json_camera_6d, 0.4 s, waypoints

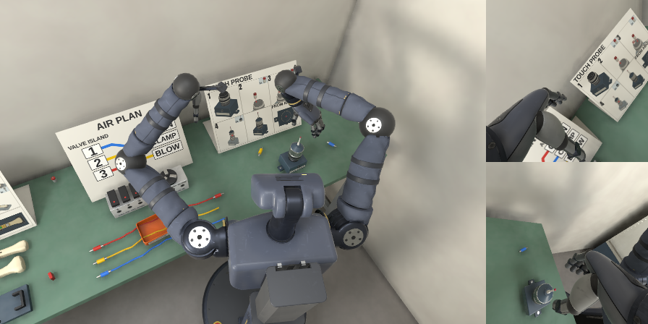R 230 -133 1194, -5 54 84, 94 31 -14, 68, tips 15 5 125, 21 88 126, 4 88 125, -12 89 122, -27 89 109. L -164 -192 1118, -5 54 84, 10 84 -53, 96, tips 15 12 123, 21 -106 124, 4 -106 125, -13 -107 122, -28 -104 102. Base. Camera 1170, 5 -54 -84
{"right": {"position": [0.230, -0.133, 1.194], "rotation": [0.341, -0.783, 0.520, 0.939, 0.314, -0.142], "gripper": 0.068, "thumb": [0.015, 0.005, 0.125], "index": [0.021, 0.088, 0.126], "middle": [0.004, 0.088, 0.125], "ring": [-0.012, 0.089, 0.122], "little": [-0.027, 0.089, 0.109]}, "left": {"position": [-0.164, -0.192, 1.118], "rotation": [0.993, -0.056, 0.100, 0.101, 0.839, -0.535], "gripper": 0.096, "thumb": [0.015, 0.012, 0.123], "index": [0.021, -0.106, 0.124], "middle": [0.004, -0.106, 0.125], "ring": [-0.013, -0.107, 0.122], "little": [-0.028, -0.104, 0.102]}, "base": [0.000, 0.000, 0.000]}

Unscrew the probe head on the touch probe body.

{"right": {"position": [0.220, -0.096, 1.239], "rotation": [0.709, -0.573, 0.411, 0.703, 0.618, -0.352], "gripper": 0.068, "thumb": [0.015, 0.005, 0.125], "index": [0.021, 0.087, 0.126], "middle": [0.004, 0.088, 0.125], "ring": [-0.012, 0.089, 0.122], "little": [-0.027, 0.091, 0.109]}, "left": {"position": [-0.164, -0.193, 1.118], "rotation": [0.993, -0.056, 0.100, 0.101, 0.839, -0.535], "gripper": 0.096, "thumb": [0.015, 0.012, 0.123], "index": [0.021, -0.106, 0.124], "middle": [0.004, -0.106, 0.125], "ring": [-0.013, -0.107, 0.122], "little": [-0.028, -0.104, 0.102]}, "base": [0.000, 0.000, 0.000]}
